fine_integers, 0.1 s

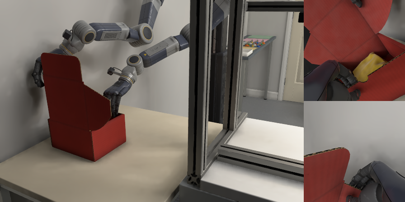R 746 -315 244, 40 6 -92, 44 -89 13, 15, tips 15 32 125, 21 61 125, 4 62 125, -12 62 122, -35 59 109. L 590 -154 101, 33 1 -94, -94 -1 -33, 0, tips 15 -42 122, 21 -54 124, 4 -56 124, -13 -58 122, -27 -62 110. Base. Camera 1452 559 549, -81 -49 -34, -51 86 -3
74570,-31478,24420,29466,7358,6357,1490,1490,3171,12455,2066,6142,12541,401,6181,12511,-1242,6206,12162,-3533,5930,10931,59038,-15350,10136,-20422,20249,-3386,0,1524,-4222,12241,2080,-5449,12409,440,-5627,12408,-1286,-5779,12209,-2714,-6208,10970,0,0,0

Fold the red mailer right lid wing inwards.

74585,-31489,24386,29465,7284,6359,1165,1604,3543,12390,2063,6123,12517,403,6144,12514,-1240,6166,12169,-3587,5764,10894,58580,-15869,10124,-20776,19722,-3363,0,1742,-6111,11430,2027,-4395,12003,486,-5278,12284,-1219,-5488,12115,-2676,-5883,10844,-17,3,1
